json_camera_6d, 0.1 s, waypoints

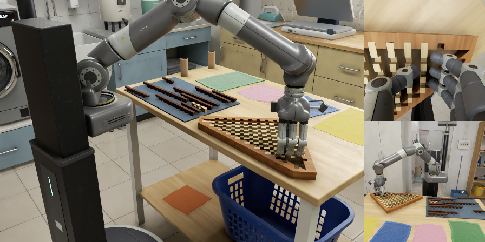R 340 86 1137, 1 94 35, -15 35 -93, 19, tips 0 -22 176, 30 20 178, 0 20 178, -30 20 178. Base. Camera 612, -2 -91 -42
{"arm": {"position": [0.340, 0.086, 1.137], "rotation": [0.988, 0.045, -0.145, -0.152, 0.346, -0.926], "gripper": 0.019, "thumb": [0.000, -0.022, 0.176], "index": [0.030, 0.020, 0.178], "middle": [0.000, 0.020, 0.178], "ring": [-0.030, 0.020, 0.178]}, "base": [0.000, 0.000, 0.000]}

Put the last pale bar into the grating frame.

{"arm": {"position": [0.318, 0.047, 1.158], "rotation": [0.989, 0.054, -0.137, -0.147, 0.348, -0.926], "gripper": 0.019, "thumb": [0.000, -0.022, 0.176], "index": [0.030, 0.019, 0.178], "middle": [0.000, 0.019, 0.178], "ring": [-0.030, 0.020, 0.178]}, "base": [0.000, 0.000, 0.000]}
